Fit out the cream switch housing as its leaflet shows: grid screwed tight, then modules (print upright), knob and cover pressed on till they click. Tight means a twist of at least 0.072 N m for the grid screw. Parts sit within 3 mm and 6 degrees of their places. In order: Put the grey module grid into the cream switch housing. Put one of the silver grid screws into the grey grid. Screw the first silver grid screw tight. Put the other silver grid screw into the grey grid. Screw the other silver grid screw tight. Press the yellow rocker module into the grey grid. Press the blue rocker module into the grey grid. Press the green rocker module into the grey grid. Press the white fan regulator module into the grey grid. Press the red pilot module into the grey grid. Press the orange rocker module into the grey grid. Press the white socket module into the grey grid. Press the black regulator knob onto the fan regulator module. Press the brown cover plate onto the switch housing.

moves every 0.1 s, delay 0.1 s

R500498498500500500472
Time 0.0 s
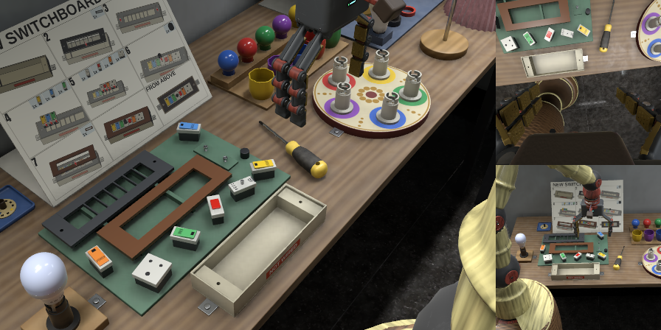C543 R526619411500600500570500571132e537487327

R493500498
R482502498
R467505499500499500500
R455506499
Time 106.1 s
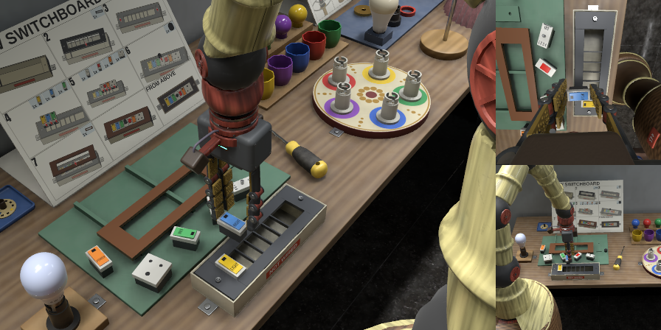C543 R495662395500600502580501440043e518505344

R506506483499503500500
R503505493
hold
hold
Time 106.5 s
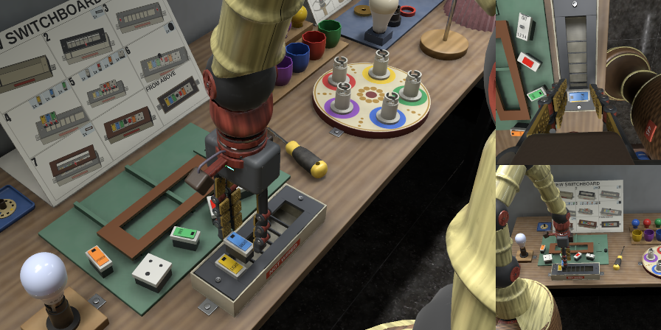C543 R497664389500600501577501436043e519504341

hold
hold
R501504499
R501511499
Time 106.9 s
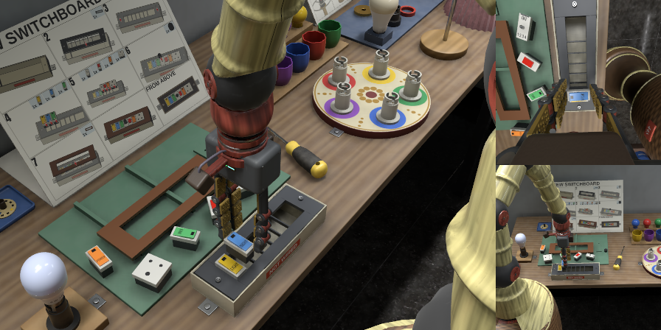C543 R497664389500600501577501436043e519504341

R501514499
R500512501
R501512499500500499500
R501513498
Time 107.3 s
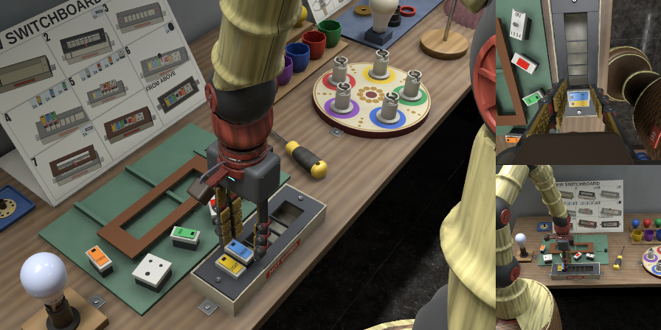C543 R497670389500600500577501436043e518507344

R501514499
R501515499
R501515499
R501509498
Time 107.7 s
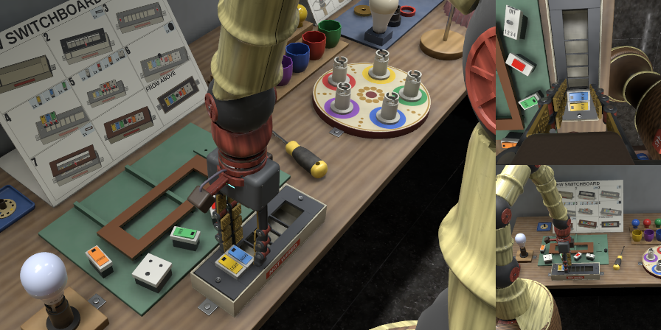C543 R497673389500600500577500436043e516510347

R501504499
R501499499
R501497499
hold
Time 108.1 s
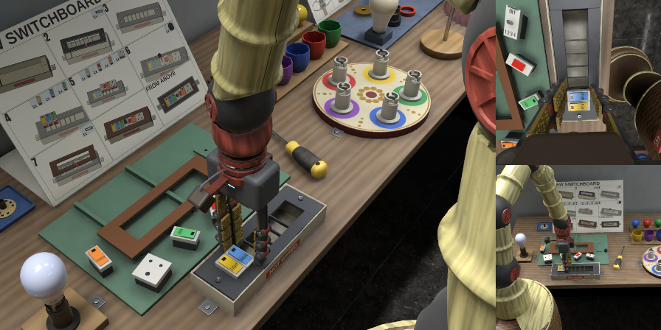C543 R497673389500600500577500436043e517510347

hold
R501497499500500500514
hold
hold
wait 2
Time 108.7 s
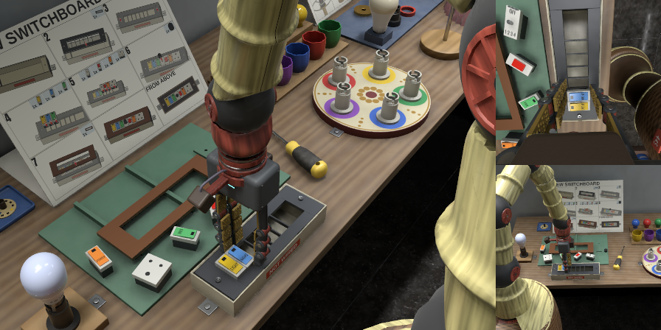C543 R497673389500600501577500436045e517509347

hold
R500499499
hold
hold
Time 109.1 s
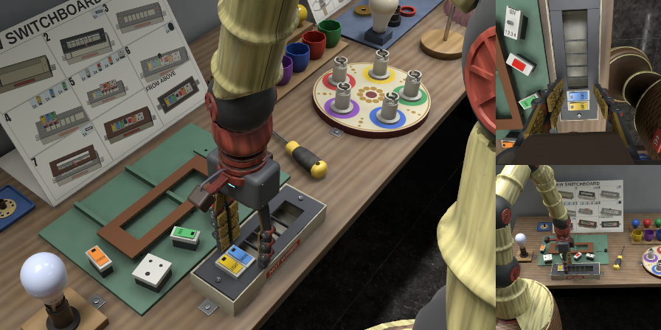C543 R497672389500600501577500436058e517509346

hold
R498491500500499500500
R493484501500497500500
R483485505501492500500
R474492507500488500500
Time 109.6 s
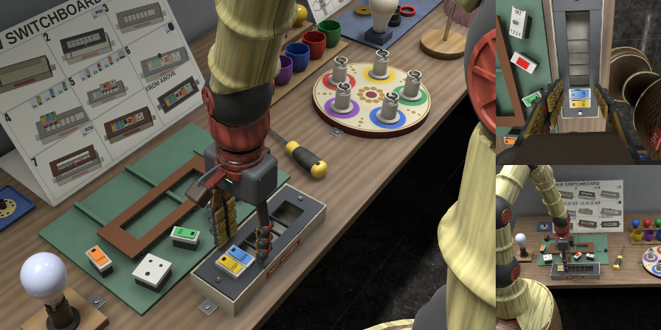C543 R496669389500600501578500438057e517508345

R465497511500484500500
R461498512500482500500
R463498511500482500500
R468497509500485501500
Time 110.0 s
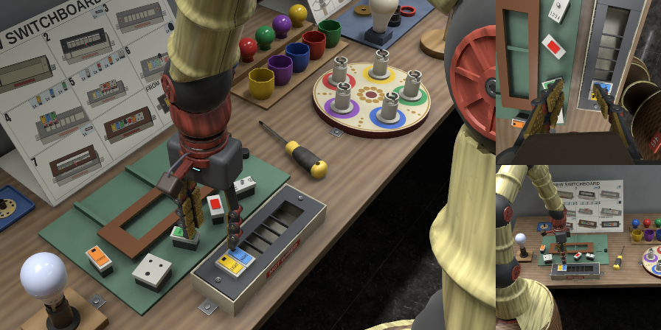C543 R482668394501600501590500456057e510509346

R478501506500489501500
R488505503500493501500
R496505501
R499501501
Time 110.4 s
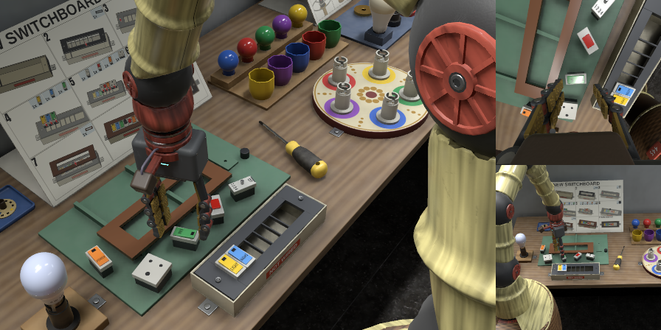C543 R472669397501600500596499472058e505512348

hold
hold
hold
hold
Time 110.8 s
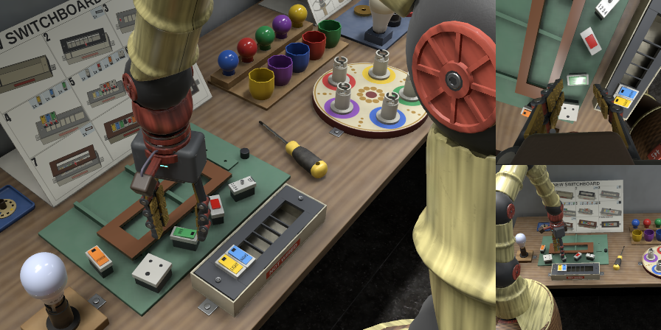C543 R472669397500600501596500472058e504513348

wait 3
R501503500
R501508500
R501511499
R500510499500500501480
R500506499
